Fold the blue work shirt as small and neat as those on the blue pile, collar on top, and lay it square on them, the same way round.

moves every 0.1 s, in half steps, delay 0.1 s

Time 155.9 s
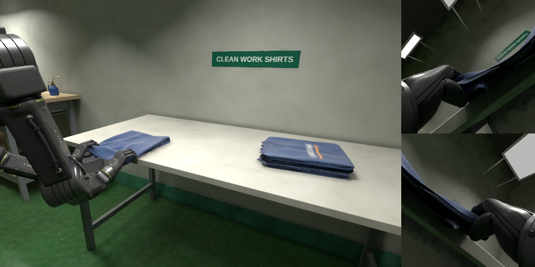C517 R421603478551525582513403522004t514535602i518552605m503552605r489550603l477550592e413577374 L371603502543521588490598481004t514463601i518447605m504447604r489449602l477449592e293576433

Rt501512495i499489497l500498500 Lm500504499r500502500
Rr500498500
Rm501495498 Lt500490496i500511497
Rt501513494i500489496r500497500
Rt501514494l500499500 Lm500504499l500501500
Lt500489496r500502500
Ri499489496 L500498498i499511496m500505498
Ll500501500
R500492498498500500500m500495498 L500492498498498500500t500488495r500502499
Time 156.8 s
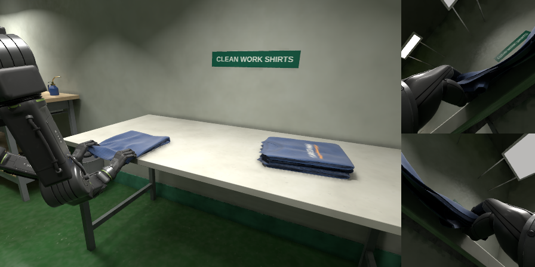C517 R421603478551525582513403522004t514535602i517552605m504551605r489547603l476548592e413577374 L371603502543521588490598481004t514463602i518447605m503447605r489451603l477450592e293576433

R500484500496500502500i500488496 L500484500494500501500i499512496
R500478500 L500478500492500503500
R500474500496500502500 L500472502491500505500
R502472502494500501500 L500470502489500505500
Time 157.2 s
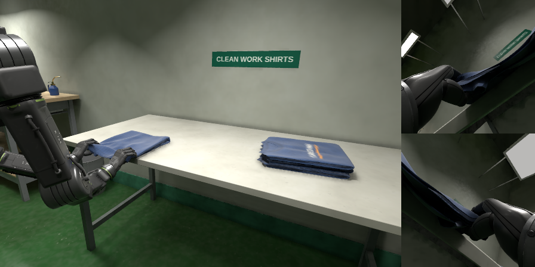C517 R421600478551528581514404524004t514535602i518551605m504551605r489547603l476548592e414577372 L371600502542525587489597477004t514463602i517447605m503447605r489451603l477451592e290575433

R502468502494500501500 L500468502489500505500
R504468502494500501500 L502466504487500507500
R502464502494498501500 L502464504487500507500
R504462504494498501500 L501460506487500507500
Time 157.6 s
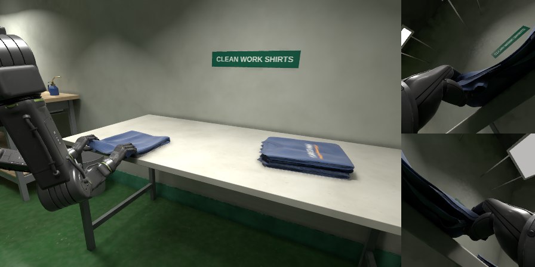C517 R422596479551532580515405528004t514535602i518551605m504551605r489547603l476548592e415577369 L372595503541533585486594470004t514463602i517447605m503447605r489451602l477451592e286575431

R503460506492498501500 L503458506485500507500
R505458507492500501500 L503456506485500507500
R503456506492500503500 L503454508483500508500
R505454509489500505500 L505452509483500508500r501502500e503506474
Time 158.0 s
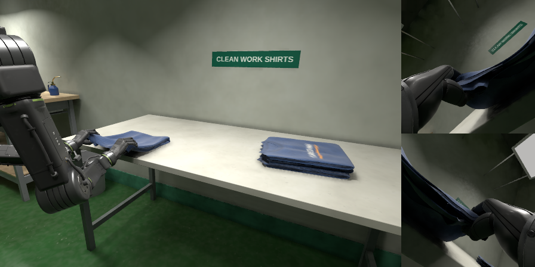C517 R422589480550536579516407532004t514535602i518551605m504551605r489547603l476548592e416577367 L372589504539542582482591462004t514463602i517447605m503448604r489451602l477451592e284575429

R505450511485500507500 L505450511481500510500
R507448513483500506500 L507446513481500510500m500505499
R509446515483500508500 L507444515479500510500
R508444517483500508500 L508440519479500510500
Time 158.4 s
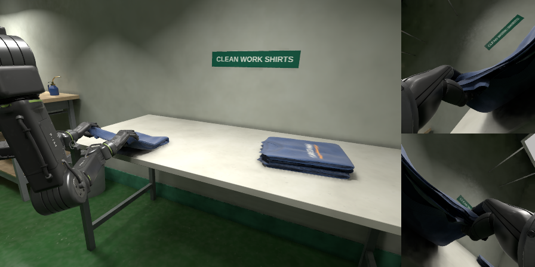C517 R424582482549545575520411541004t514534602i518551605m504551605r489547603l476548592e414577366 L373581507536553576477585452004t514464602i517447605m503448605r490452603l477451592e286576425

R510442521483500508500 L510440521477502510500l500501500
R510440521483500508500t501515494e501500526 L512442521477502512500t501487494
R512440523483500508500e525494537 L514442521477502512500i500512496
R512442523481500508500e534490543 L514444521477502512500
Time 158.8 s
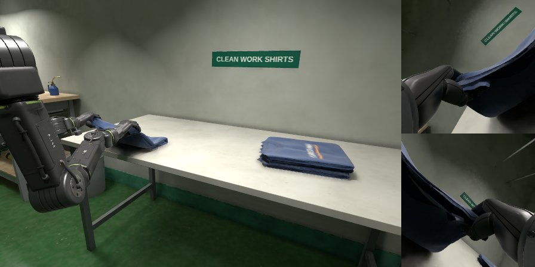C517 R425573486546555570524416549004t514534603i518551605m504551605r489547603l476548592e413577369 L375572510533565569472576442004t514464602i518448605m503448605r490452603l477452592e287574433

R512444525481500508500m500495498e533486549 L514444523475500514500
R512446525481498510500l500499500 L516446524475500514500m501505498
R511446527481498510500r500498499 L516446526475500514500
R513448527479500510500 L515448528475502512500r500502499
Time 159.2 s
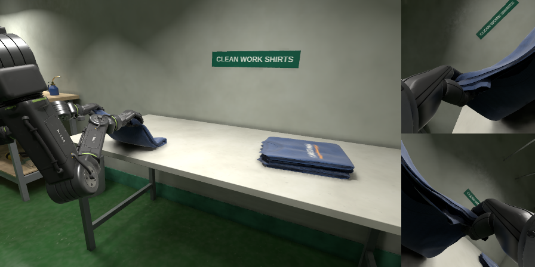C517 R427565490543564564528424558004t514534603i518551605m503551605r489547603l476547592e419575377 L377564515528576559467565432004t515464602i518448605m504449605r490452603l477452592e290570446

R515448530479500510500 L515448530475502512500m500505498
R515450530479500510500 L515450532475502512500
R515452532481500510500 L515452532475500514500
R515454532481500510500 L517454532477500512500
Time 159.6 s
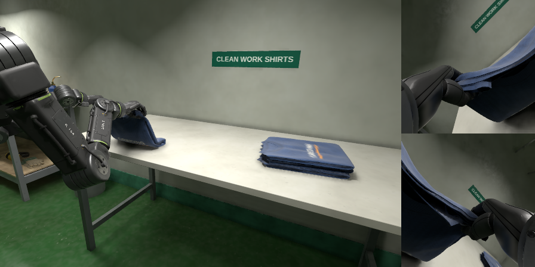C517 R430557495539574555533433566004t514534603i518551605m503551605r489546602l476547592e422571388 L379557520523585547463552423004t515464602i518448605m504449605r490453602l477452592e297565456

R515456532481500508500 L517456532477500512500
R515458530481498508500 L517460532477500512500t500486494
R515462530483498508500 L519460530479502510500e536442562
R515464530483500508500 L522462526479502510500i499512496e493394596
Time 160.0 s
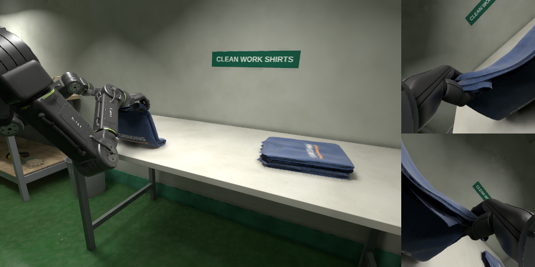C517 R432551501535581547535442573004t514534603i518551605m503550605r489546602l476547592e424566398 L382551525517592535460539417004t515465602i518448605m504449605r490453602l477452592e305558465

R515468530483500508500 L515466530479500510500e476378600
R513470529485500509500 L509472533479498510500e480378586
R511472527485500509500 L505476533479498510500e496398562
R514474525487500507500 L509476529479500510500l500501500e509412547
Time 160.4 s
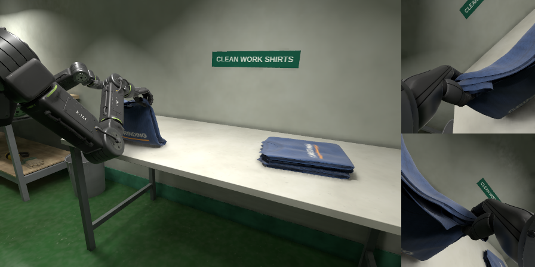C517 R434547506531586540538451578004t514534603i518551605m503550605r489546602l476547592e425561407 L385546530512596524458527413004t515465603i518448605m504449605r490453602l477452592e302539480

R514476525487500507500i499488496 L511476527481500508500e517424536
R514478525487500507500 L512478525483500508500e522436526
R512480523487500507500t501516493 L512478525485500507500e526444521
R512482521489500505500 L510482523485500507500e529454515
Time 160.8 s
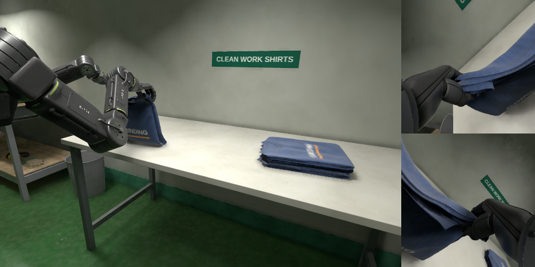C517 R437543510528590533540458582004t514534603i517551605m503550605r489546602l476547592e426555414 L387543534506599514457516411004t515465603i518448605m504449605r490453602l476453592e305528485

R510484519489500505500m500495498 L510482521485500507500e529460511
R510484517492500503500 L510484517487500507500e531464509
R509486515492500503500 L508486517489500505500e527468507
R507492509i500488496 L507490511
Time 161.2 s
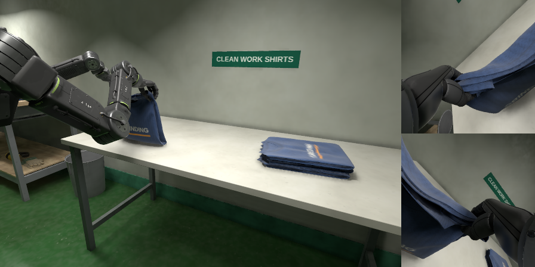C517 R438541513525593528541464584004t514534603i517551605m503550604r489546602l476547592e426550419 L388541538503600506456507410004t515465603i518448605m504449605r490453602l476453592e309522486

R504494504
hold
L498496496500500500500
L498498496
hold
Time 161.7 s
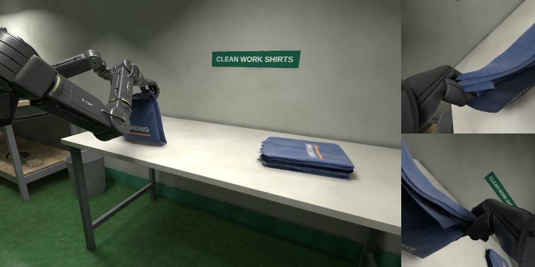C517 R439541514525593526541465584004t514534603i517551605m503550604r489546602l476547592e426549419 L389541538502600505456505410004t515465603i518448605m504449605r490453602l476453592e311521487

hold
R498498496500500502500
Re487502505
hold
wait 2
